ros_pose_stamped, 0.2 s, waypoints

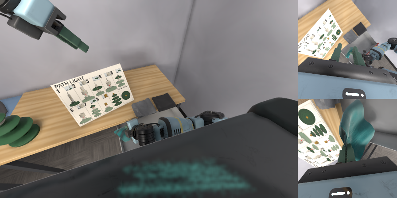R 382 21 884, 62 38 -68, -71 -8 -70, 3. L 454 83 1318, 39 -41 -83, -73 -68 -1, 35. Base. Head -17 49. Camera 97 -23 1433, 63 -19 -75, -29 -96 0
right_pose: {position: {x: 0.3820, y: 0.0207, z: 0.8840}, orientation: {x: -0.721, y: 0.567, z: -0.139, w: 0.374}}
right_gripper: {position: 0.0034}
left_pose: {position: {x: 0.4544, y: 0.0829, z: 1.3183}, orientation: {x: 0.876, y: -0.382, z: 0.272, w: 0.115}}
left_gripper: {position: 0.0346}
base: {forward: 0.0000, left: 0.0000, turn_left: 0.000}
head: {pan: -0.299, tilt: 0.849}

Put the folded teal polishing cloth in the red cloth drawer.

right_pose: {position: {x: 0.3750, y: 0.0152, z: 0.8762}, orientation: {x: -0.723, y: 0.572, z: -0.128, w: 0.364}}
right_gripper: {position: 0.0000}
left_pose: {position: {x: 0.4545, y: 0.0828, z: 1.3185}, orientation: {x: 0.876, y: -0.382, z: 0.273, w: 0.115}}
head: {pan: -0.297, tilt: 0.847}
